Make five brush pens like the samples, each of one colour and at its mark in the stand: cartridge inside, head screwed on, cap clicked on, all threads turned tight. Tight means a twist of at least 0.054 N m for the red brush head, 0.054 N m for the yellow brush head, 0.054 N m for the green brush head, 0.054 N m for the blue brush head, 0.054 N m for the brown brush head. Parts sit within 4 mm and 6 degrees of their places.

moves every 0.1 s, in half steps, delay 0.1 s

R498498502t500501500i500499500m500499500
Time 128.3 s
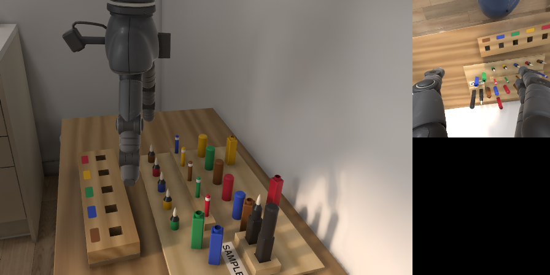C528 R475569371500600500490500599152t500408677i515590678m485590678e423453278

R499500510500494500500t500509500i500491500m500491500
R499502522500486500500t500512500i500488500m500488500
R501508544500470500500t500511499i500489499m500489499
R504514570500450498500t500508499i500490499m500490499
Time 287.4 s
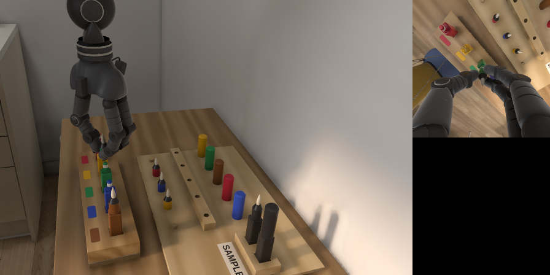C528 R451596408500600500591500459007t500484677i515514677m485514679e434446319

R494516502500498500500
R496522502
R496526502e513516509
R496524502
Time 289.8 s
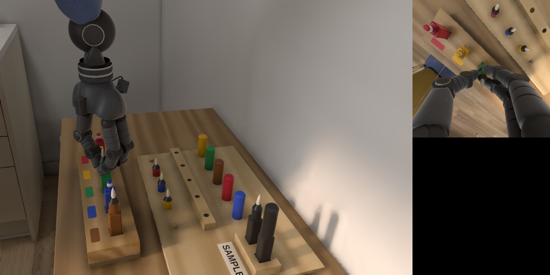C528 R450605408499600500579500438006t500482677i515510678m485510678e440453320

R500498500500592500500t500502497i500492499m500490496e511520487
R500498502500596500500t500506496i500494497m500490495
R500498502498596500500t500512497i500496497m500492496
R500498502498596500500e513524487
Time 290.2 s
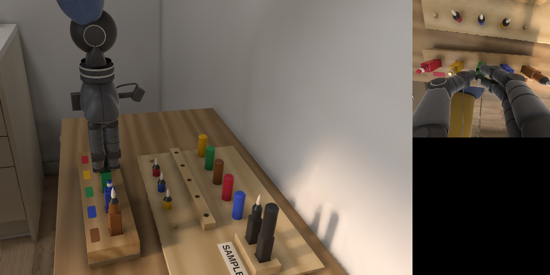C528 R451605408499600500519500402004t500479676i515506677m485506676e442457317

R500496502500596500500t500506501i500503500m500502501
R498498502500596498500t500509500i500504500m500503501e511522485
R498498502500596498500t500511499i500504499m500503501
R498498502500596500500t500512497i500501498m500499499e511520489
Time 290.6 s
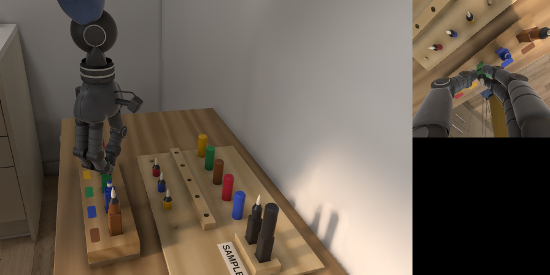C528 R451605408500600500448500414005t500484678i515512678m485513678e444462315

R498500502500596502500t500510495i500496497m500494497
R498498500500598500500t500507495i500491497m500489495
R498498500498598500500e511524489
R498498502498596500500e508516495
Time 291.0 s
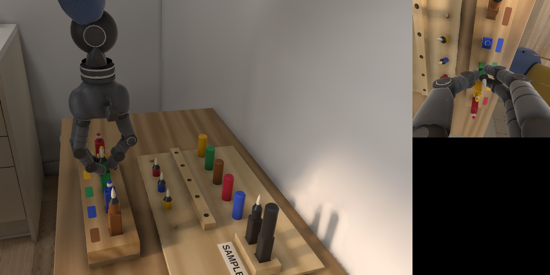C528 R451605408500600500404500471004t500485676i515512677m485512677e447466312

R498498502500596500500
R498498502500596500500e509520489
R498498500500596500500
R498498502500596500500e507518490
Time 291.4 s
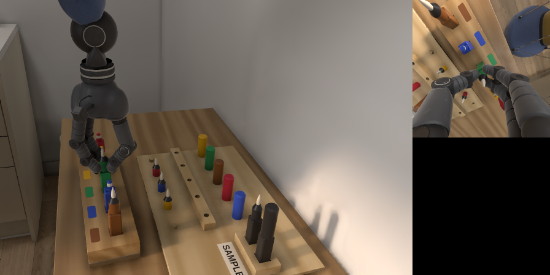C528 R451605408500600500410500543004t500485676i515511677m485511677e448470310

R498498502500596500500
R498496502498596500500
R498498502500596500500e509522491
R498500502500596500500
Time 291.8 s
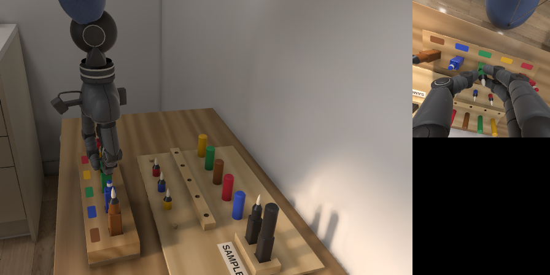C528 R451606407500600500461500592004t500485676i515511677m485511677e450474309

R496498502500596500500e507520490
R496498502500596500500
R498498502500596500500e507520490
R498498502500596500500
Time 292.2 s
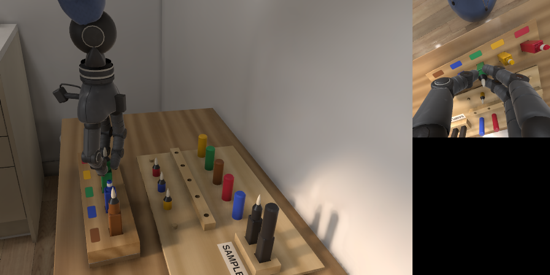C528 R451606408500600500533500594004t500485676i515511677m485511677e451478307

R498496502500586500500e506518492
R498498502500572500500
R498498502500548500500
hold
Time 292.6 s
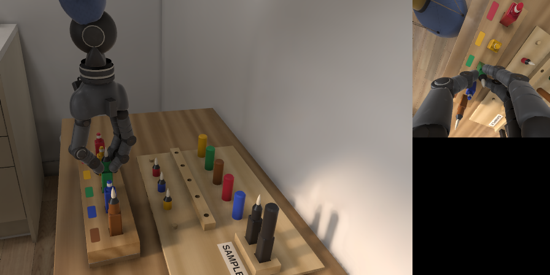C528 R451606408500600500577500564004t500485676i515511677m485511677e452481306

hold
R498498502500500500500t500499500i500497500m500497500
Ri500499500m500499500
Ri500501500m500501500
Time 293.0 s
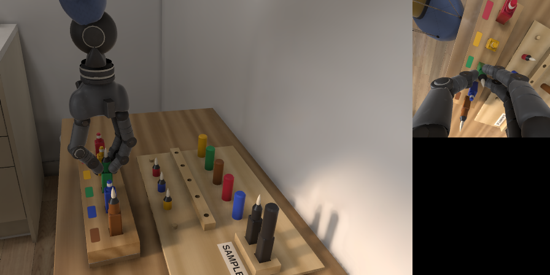C528 R451606408500600500578500563006t500482677i515511677m485511678e453481306

Rt500500499i500502500m500502500
Rt500499500i500503500m500503500
Rt500497500i500504500m500504500
R498496502t500494500i500509500m500508500
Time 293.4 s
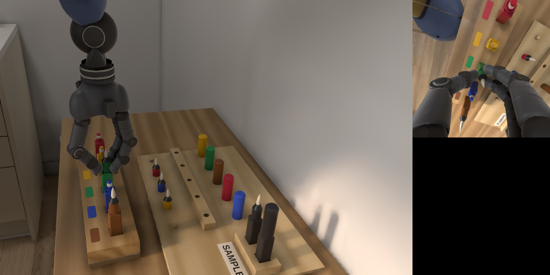C528 R451606408500600500578500563009t500482677i515513677m485514678e453481306

Rt500495500i500509500m500509500
Ri500506501m500506501
hold
hold
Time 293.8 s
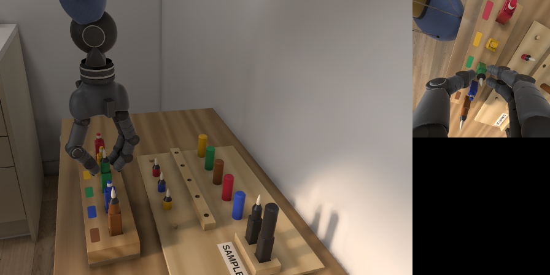C528 R451605408500600500578500563023t500476677i515522678m485522678e452481306

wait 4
R498498502500476500500e496494502
R498498502500444500500
R498494502500422500500
R498494500500412500500e494484502
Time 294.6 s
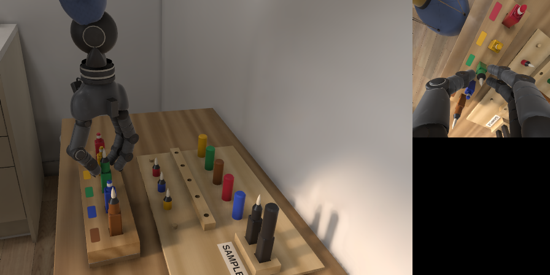C528 R451605408499600500557500582023t500476677i515522678m485522678e452479307

R498494500500406500500
R498494502500404500500
R498496502500404500500e494484504
R500498502500404498500
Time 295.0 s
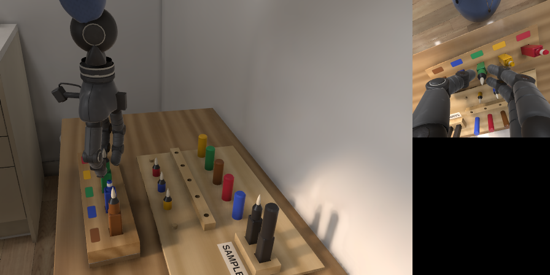C528 R451605407499600500489500599023t500476677i515522678m485522678e450475308

R498496502500404498500e492482505
R498496502500404500500
R498498502500404500500e494486506
R500498502500404500500
